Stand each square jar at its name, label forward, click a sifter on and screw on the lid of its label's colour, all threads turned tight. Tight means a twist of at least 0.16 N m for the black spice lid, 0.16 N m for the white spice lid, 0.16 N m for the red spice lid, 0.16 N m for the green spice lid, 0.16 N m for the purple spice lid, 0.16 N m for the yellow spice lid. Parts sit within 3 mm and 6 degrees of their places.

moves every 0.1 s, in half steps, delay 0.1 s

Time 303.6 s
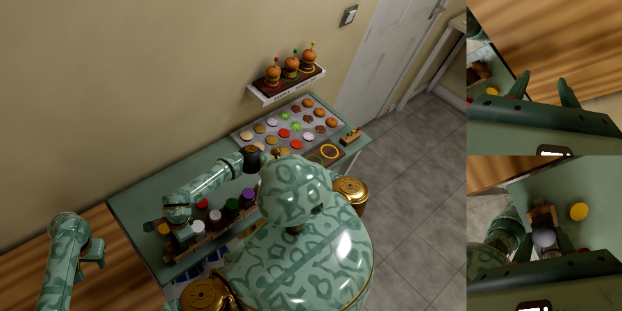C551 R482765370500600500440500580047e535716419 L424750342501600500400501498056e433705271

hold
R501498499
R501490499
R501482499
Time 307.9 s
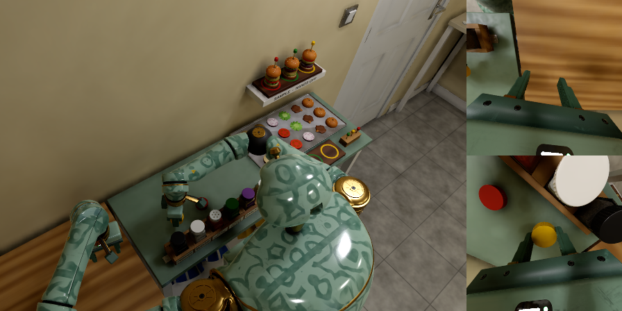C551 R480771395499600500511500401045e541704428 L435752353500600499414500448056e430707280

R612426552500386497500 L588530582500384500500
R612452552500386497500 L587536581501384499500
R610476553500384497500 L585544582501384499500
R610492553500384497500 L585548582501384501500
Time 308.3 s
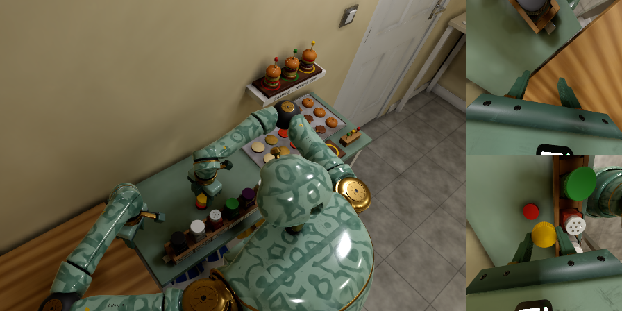C551 R502758406499600500579501439045e560689444 L453759370500600500479500402056e427709300

R610498553501384499500 L587548581501384501500
R610500553501384499500 L587548581503384500500
R609500552500384497500 L587544581501384499500
R609500552500386497500 L585540582501384499500
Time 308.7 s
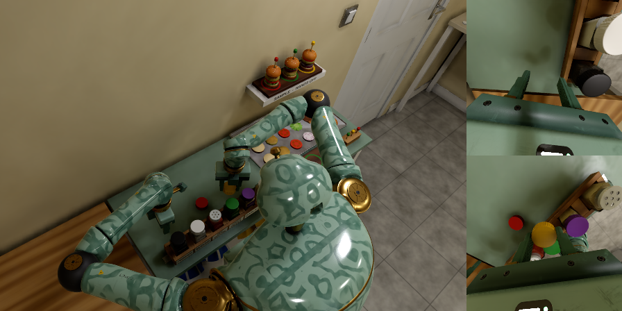C551 R524758418499600500598501517045e583683451 L470769387500600499558500418056e430710323

R605500550499390499500 L586534583503382500500
R596500544500400500500 L585528582503384500500
R570500531501426499500 L584520580503386500500
R542500518501454499500 L578514575501394499500
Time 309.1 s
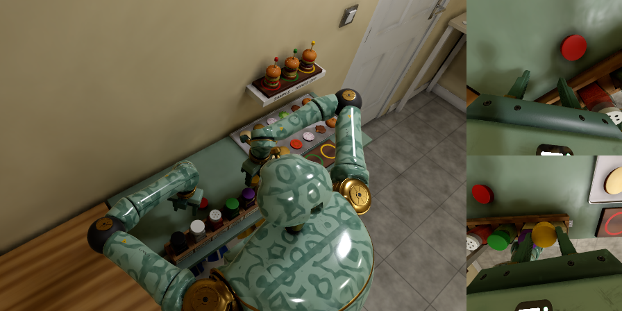C551 R544758428499600499561501579045e608681452 L488776404500600499599500487056e441709346

R518500510501478499500 L559508557501418499500
L537502537501448499500
L518500516503474500500
hold
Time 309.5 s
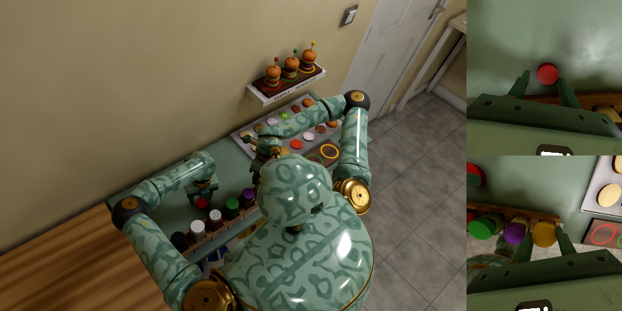C551 R548758430500600500549500587045e614681451 L499778415500600499593501537056e453707360

hold
hold
hold
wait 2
L503510500500500497500
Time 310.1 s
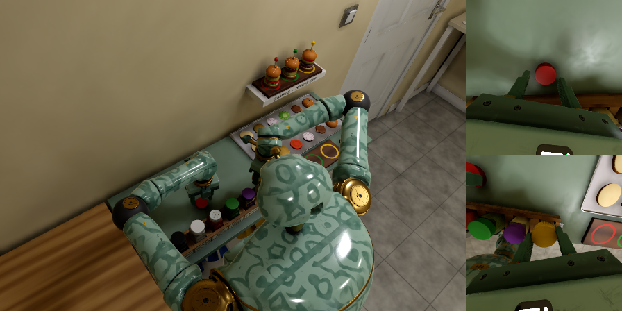C551 R548758430500600500549500587045e614681451 L499778415500600500592500539056e453707361

L504522502
L504532502
L503532500
L501522499
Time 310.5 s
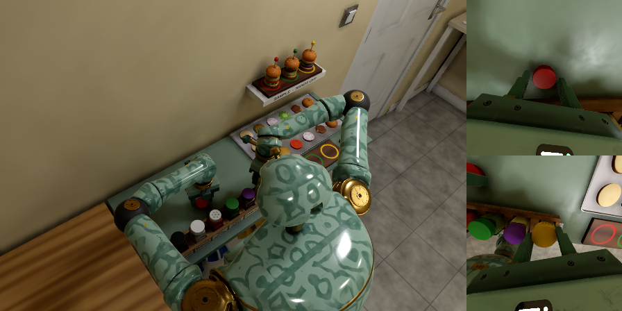C551 R548758430500600500549500587045e614681451 L500783416501600500592499539056e454710361

L501510499500500500482
L500502500
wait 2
L499500499500500500492
L499498499
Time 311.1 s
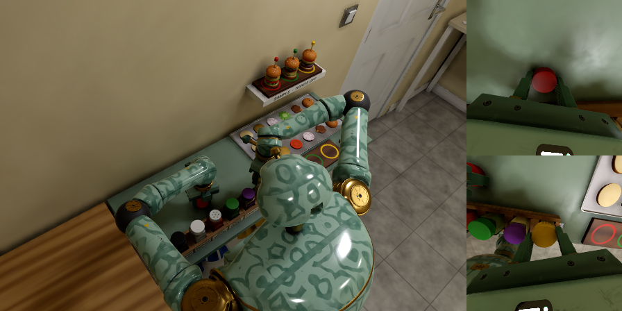C551 R548758430500600500549500587045e614681451 L500785416501600500592499539045e455712361

L500496500
L501482499
L501462499
L503436492500492500500
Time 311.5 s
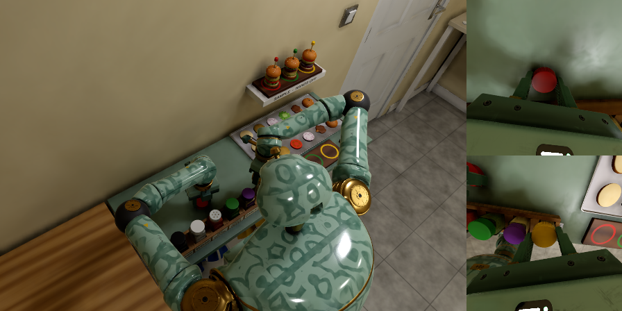C551 R548758430500600500549500587045e614681451 L500783416501600500592499539045e454711361

L506416480500482500500
L515404458500460500500
L522404436499442499500
L525420424499432499500
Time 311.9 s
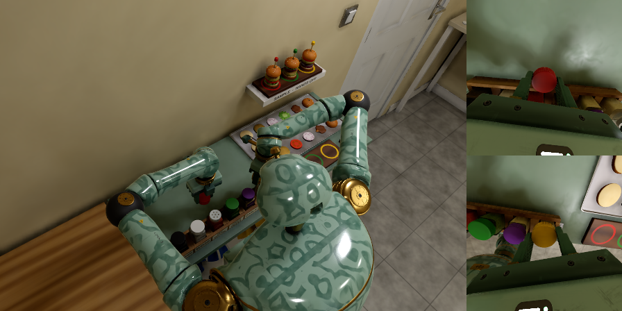C551 R548758430500600500549500587045e614681451 L502766410501600501583499556045e451699359

L524442426499432499500
L519474444499448499500e494458481
L511498465497468497500
L505508485
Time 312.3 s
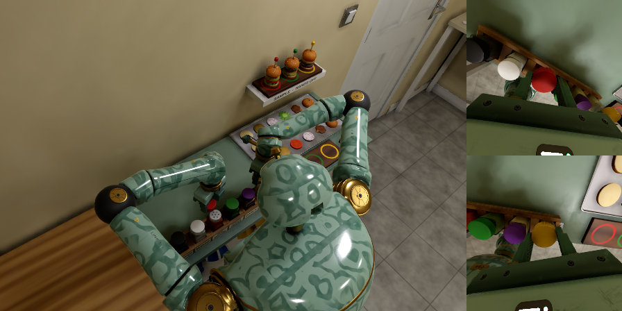C551 R548758430499600500549500587045e614680451 L506756397501600501554499584045e449683354

hold
hold
hold
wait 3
R507498496496500493500 L507502493496498496500
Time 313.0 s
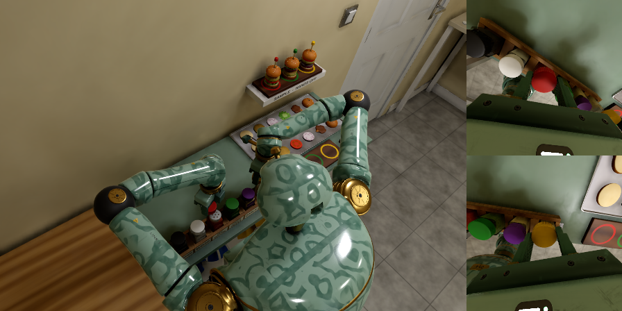C551 R548758430500600500549500587045e614680451 L506757396502600500551499586045e449684353

R514498492492500486500 L513504488492498491500
R517502489489500480500 L515508486489500486500
R516508491491500481500 L514510489488502484500
R514510492493504487500 L513510493492504488500
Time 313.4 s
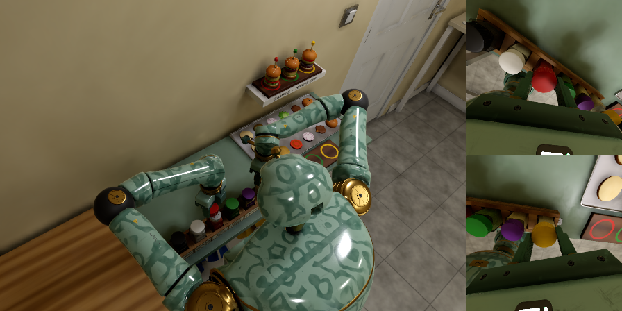C551 R550758429508600495549500587045e612680452 L508758394508600495550500586045e448686353

R513510493496510496500 L513508493499510496500
R514506492500524500500 L514506492500524500500
R513502491501540501500 L513504491501540501500
R507504493505550506500 L507504493505552506500
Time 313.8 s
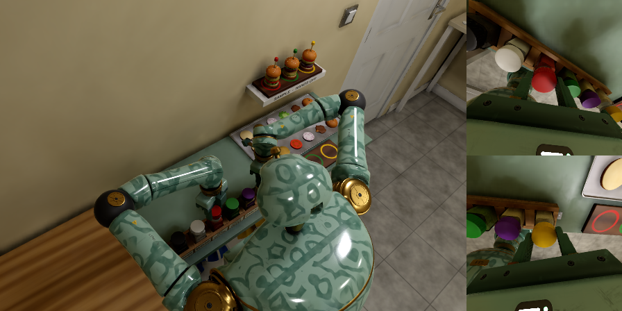C551 R552760428513599492553500585045e611681452 L510760393512599491555500584045e448689354

R502506496512556510500 L503506497512556510500
R500508497519556515500 L501508499518556513500
R500508497522554515500 L501508499522554515500e501514504
R499508499517550509500 L500508497517550509500
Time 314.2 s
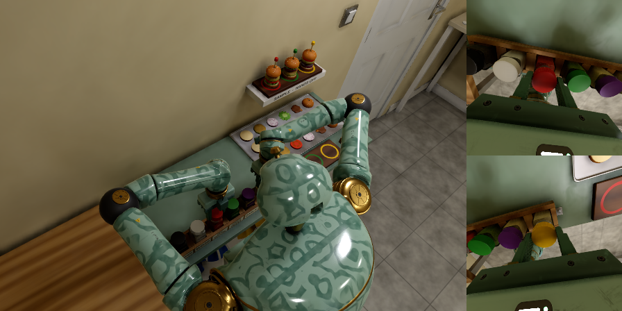C551 R553761427503600496583499556045e617684452 L512761392503600496584500554045e450691357

R499510499508550503500 L499510499508548503500
R497512500499552499500 L499514501497550500500
R499512501493554498500 L500514503490552498500
R500508503492560500500 L501508501492556500500
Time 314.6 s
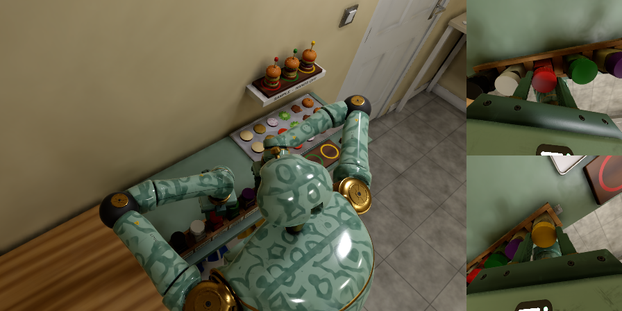C551 R553763426500600503597499522045e617687452 L511763392499600503598500520045e449695356

R501504501496570501500 L501508499497564500500e497532500
R500504500500588500500e501512501 L500508497497584500500e497540500
R500504500500604500500 L500508497497602500500e499546499
R499504501500612500500 L500508497497614500500e500546497
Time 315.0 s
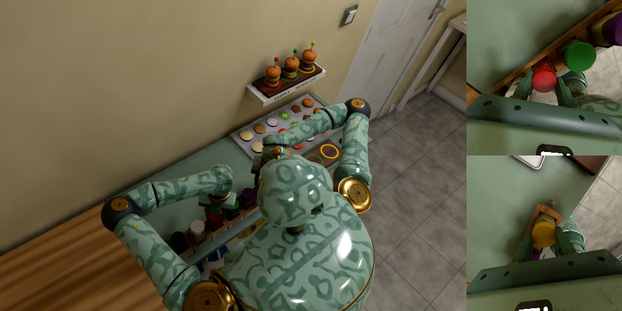C551 R553764427500600500596500472045e618689452 L512763392500600500596500473045e449701356

R499504501500616500500 L500508497499616501500e503544497
R499504501500616500500 L500508497499614501500e504544499
R500504503500616500500 L500508497497614500500e503544497
R500504503501616501500 L500508497497616500500e506546497
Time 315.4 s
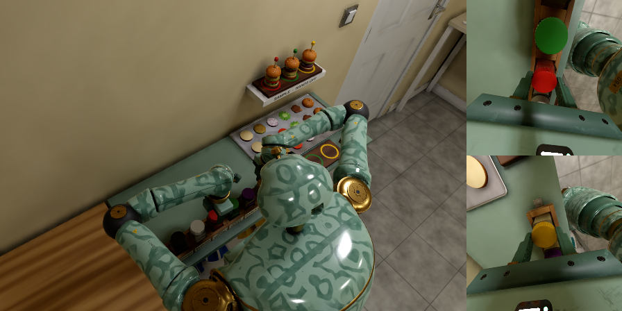C551 R553764427501600500545500411045e618693453 L512763392500600500546500411045e449709356

R500504503501616501500 L500508497499616501500e509546497
R500504503501616501500 L500508497499616501500e510548496
R500502503501616501500 L500508497497616500500e513548496
R501502504503616500500 L500508497497616500500e511546495
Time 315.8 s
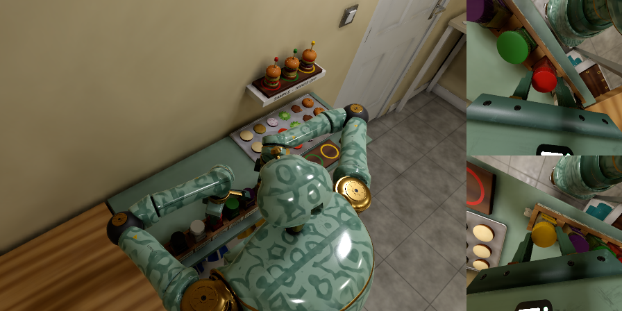C551 R553764427501600499465500406045e619697453 L512764392500600500466500406045e450718355

R501502504501616499500 L500508497497616500500e514546495
R500502503503616500500 L500508497497616500500e514546495
R500502503503616500500 L500508497497616500500
R500502503501616499500 L500508497497616500500e510526496
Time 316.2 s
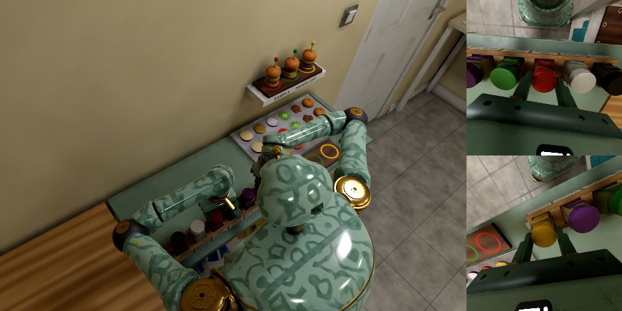C551 R553764427500600499407500462045e620700453 L511764392500600500408500462045e452726354

R501502501501616499500 L501508499497616500500e506512497
R501502501501616499500 L501508499497616500500e504506499
R501502501501616499500 L501508499497616500500e500504500
R501502501501616499500 L500508497497616500500e501506499
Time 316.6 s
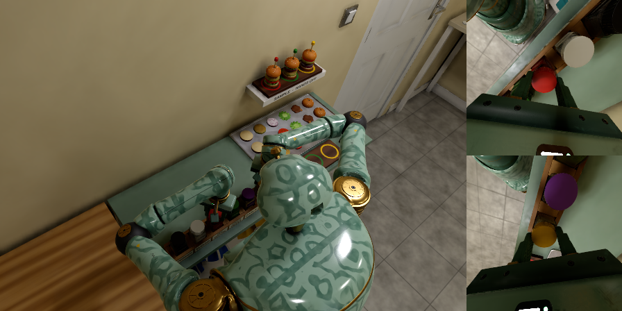C551 R553764427500600499410501543045e621704452 L511764392500600500409500542045e453729354

R501502501501612499500 L500508497497612500500e501508499
R501502501501598499500 L501506499497596500500
R503502500501578499500 L501506499497572500500
R503502500501546499500 L501506499497540500500
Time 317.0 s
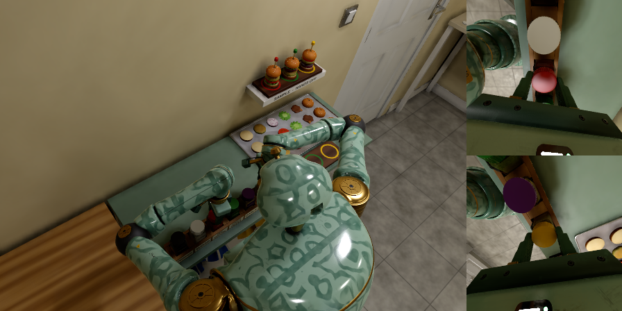C551 R553764427500600499465501594045e622709452 L511764392500600500464500593045e454730354

hold
L501506499499504501500
hold
hold
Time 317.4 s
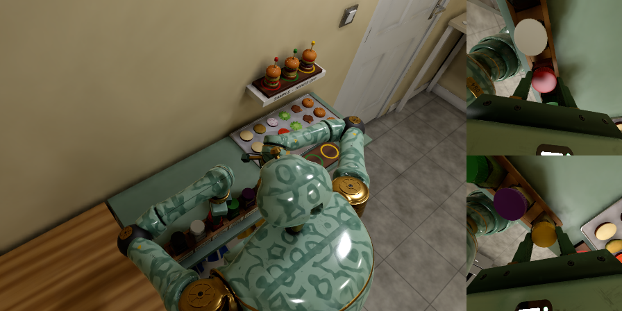C551 R553764427500600500485500599045e622710452 L511764392500600500482500598045e454732353

R501500501501500499510 L500506497499498501510
R501500501501500499509 L500506497499498501509
hold
hold
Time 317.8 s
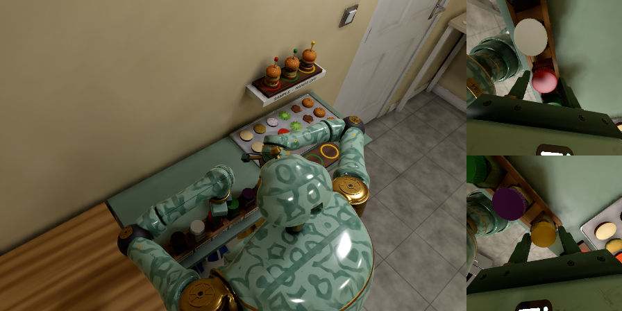C551 R553764427500600500486500599054e622710452 L511764392500600500482500598055e454732353

R500500497500494500500 L501500499500496500500
R500500497500468500500 L501500499500478500500
R500500500499436499500 L500500500500454500500
R500500500499408499500 L500498500500426500500
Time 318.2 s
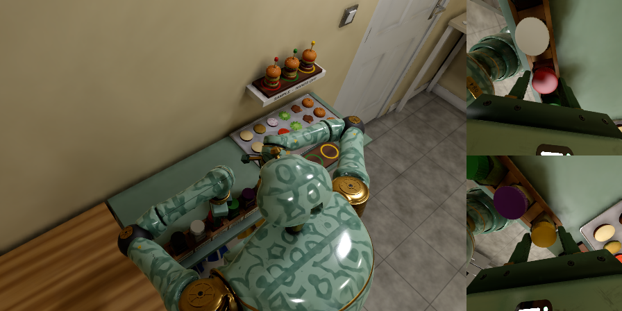C551 R553765427500600500482500598054e621709452 L511765392499600499480501598054e454731354

R500498500500392500500 L500498500501404499500e489470502
R500498497500386500500 L500498500503392500500
R500500497500386500500 L501498499501390501500e486466502
R500500500500384500500 L501498499501390501500
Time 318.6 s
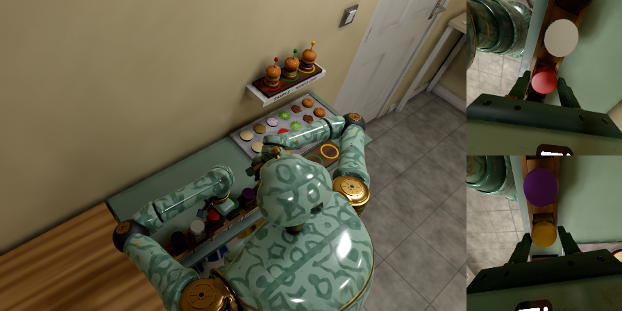C551 R553764427501600500418501558054e621706452 L511765392500600499424500565054e452725354

R500500500499384501500 L500500500500390500500
R500498500500384500500e499476501 L500500500501390499500
R499498499500384500500 L500498500501390501500
R499498499500384500500 L500498500501390501500e496464504
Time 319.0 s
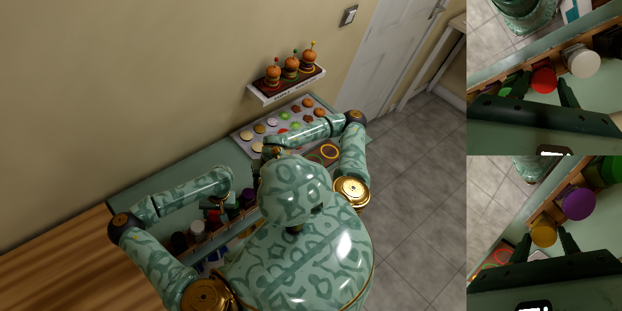C551 R553765427500600500402500479054e621702453 L511765392500600499400500491054e449717355

R501500499500386500500 L500498500500390500500
R501500499500384500500 L501498499501390499500
R499500499500384500500 L501498499501392501500
R500500500499384499500 L500498500501392501500e501464504
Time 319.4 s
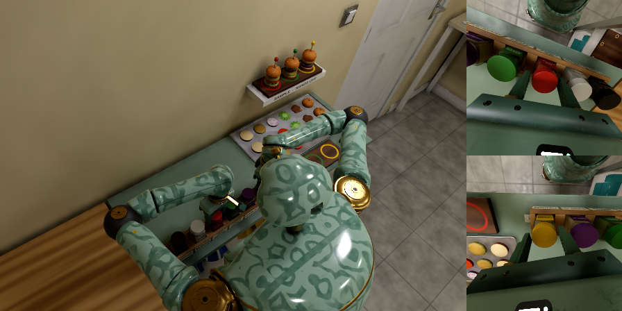C551 R553765427500600500449500414054e620698453 L511765392500600499436499423054e449709356

R501498499499386499500 L500498500500390500500
R500498500499386501500e499476499 L501500499501390499500
R499498499499386501500 L501500499501390499500
R499500499500398500500 L501498499500390500500
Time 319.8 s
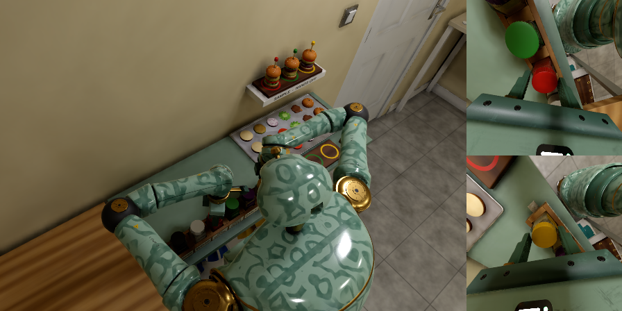C551 R553765427501600500529500404054e619694453 L511765392500600499509499400054e449701357

R500500497500416500484 L500498500500394500500
R501500499500450500500 L500498500500412500500
R500498500500486500500 L500498500500436500484e503484500
R501498501500528500500 L500498500500466500500
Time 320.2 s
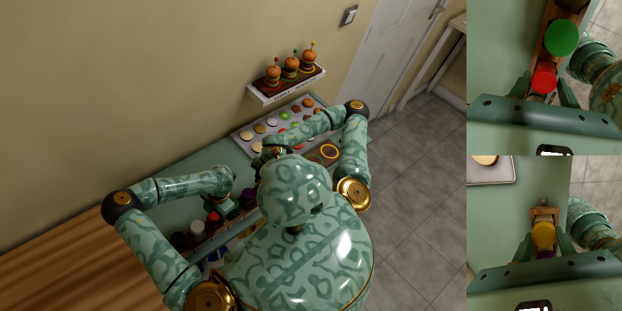C551 R553765427500600500578500437045e618692453 L511765392500600499573500432054e450693357

R500498500500560500492 L501500499500494500500
R501500499500588500500 L500500497500530500500
R501500499501604499500 L500500497500564500492
R500498500501614499500 L499500499500592500500
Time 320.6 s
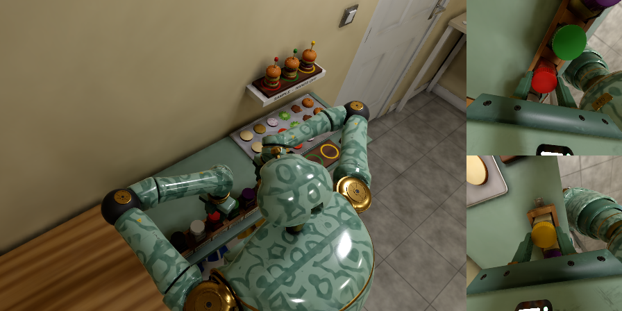C551 R553765427500600500550499413045e619694453 L511765392500600499578500437045e450693357

R500498500501616499500e501512501 L499500499499608501500
R501500501500616500500 L499500499499614501500
R501500501503616500500 L499502499499614501500
R500498500503616500500 L499502499500616500500e496546496
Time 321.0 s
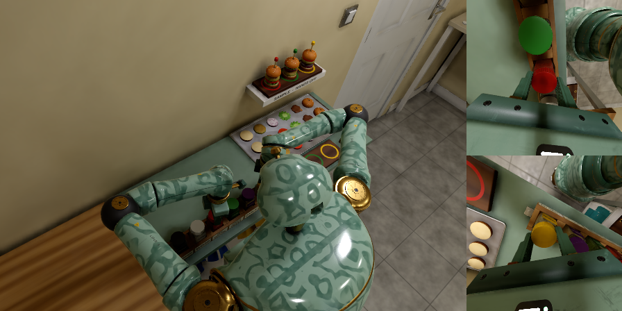C551 R553765427500600499471499404045e620697453 L511765392500600499517499401045e449700357

R500498500501614499500 L499502499499616501500
R500500500501616499500 L499502499499616501500
R500500500501616499500e501514499 L499502499499614501500e503544497
R500500500503616500500 L499502499497616500500
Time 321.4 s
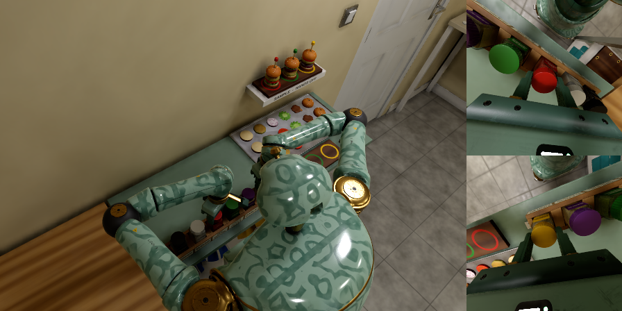C551 R553765427501600499410500457045e620701453 L511765392500600500439500421045e448708356

R500498500501614501500 L500502497497616500500
R500498500501616501500 L500502497499616501500
R499498501500616500500 L500502497499616501500e510544496
R499498501501616499500 L499502499497616500500
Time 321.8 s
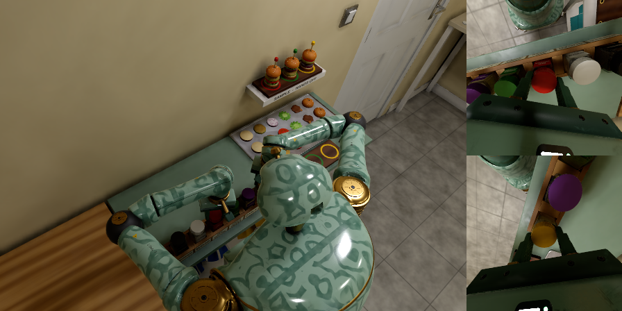C551 R553765427500600500404500527045e621705452 L511765392500600500402500481045e449717355

R499498501503614500500 L499502499497616500500
R499498501501600501500e500514497 L500502500499616499500
R499500501501584501500 L500502500500614500500
R497500503501556501500 L501502499500604500500e516542496
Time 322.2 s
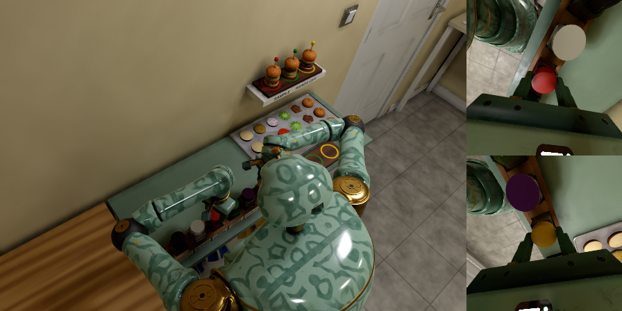C551 R553765427501600500452500588046e621709452 L511765392500600499419500559045e451725354

R497500503500532500500 L501502499499588499500
R497500503500516500500 L501502499497560500500
L501502499499534501500
L501502499500516500500
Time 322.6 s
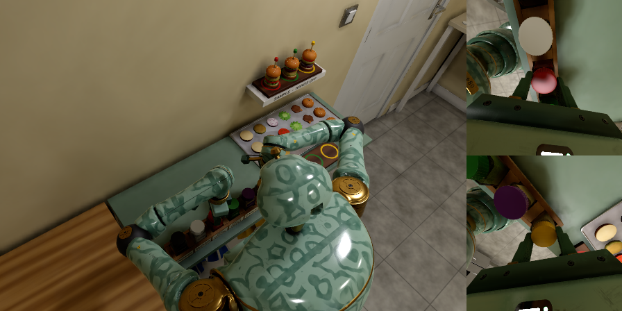C551 R553765427501600500483501599045e621710452 L511765392500600500475500597046e454731353

hold
hold
R497500503501490501500 L501502499500488500500
R497500503501478501511 L501502499500476500511
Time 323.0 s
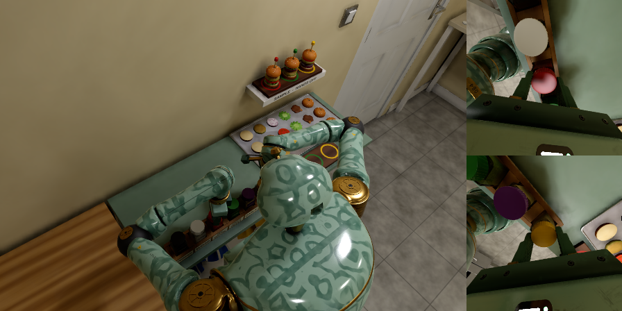C551 R553765427501600500483501599045e621710452 L511765392499600500481500598045e454732353

R497498503501480501500 L501502499500478500500
R499498501500490500500
hold
L501496499
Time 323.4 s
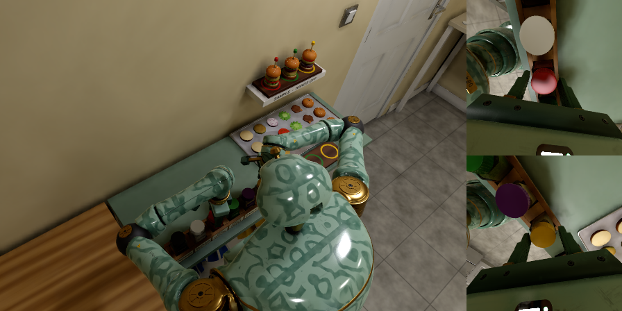C551 R553765427501600500473500596056e621710452 L511765392499600500469500595056e454731354

R500492497 L500490500
R500480497 L500478500
R501454499 L500454500
R500432500 L501432499
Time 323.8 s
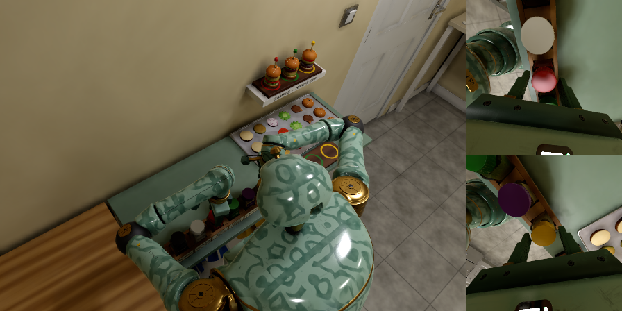C551 R553763427501600500472501596056e621709452 L511763392499600500469500595056e453728354

R501422499 L501420499
R501426499 L501422499
R500446500 L501442499499500499500e493436507
R500468500 L503464500
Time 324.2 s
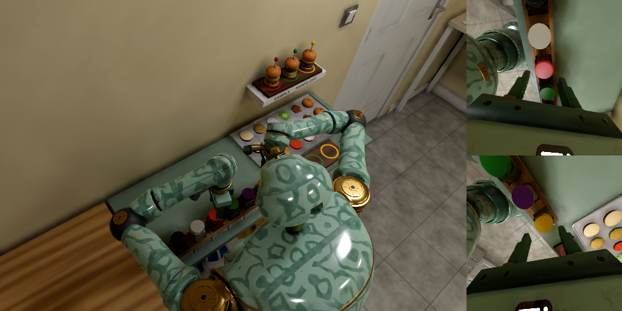C551 R553748427500600500472500596056e620702453 L511748392499600500469500595056e451714358

R499486499 L500484500
R501494499
R501498499
hold
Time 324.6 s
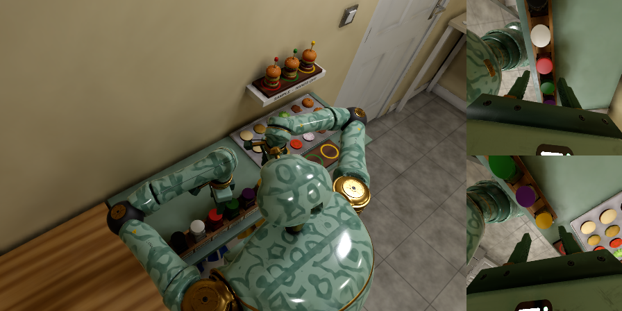C551 R553744427501600500472501596056e620700453 L511744392500600499469501595056e451708358

hold
hold
hold
hold
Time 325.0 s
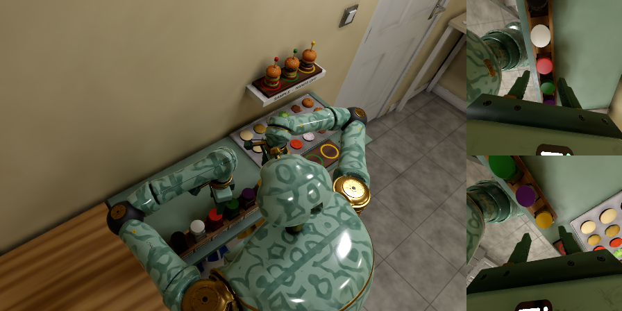C551 R553744427501600500472501596056e620700453 L511744392500600499469501595056e451708358

hold
hold
hold
hold
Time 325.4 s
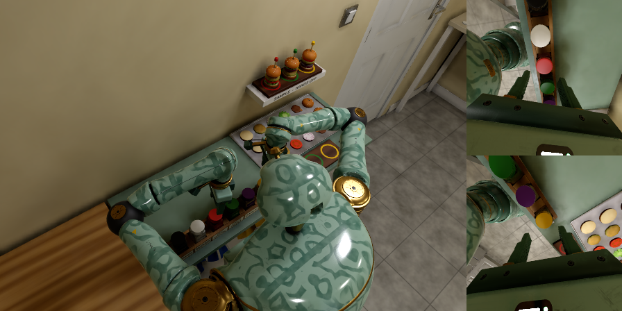C551 R553744427501600500472501596056e620700453 L511744392500600499469501595056e451708358

done
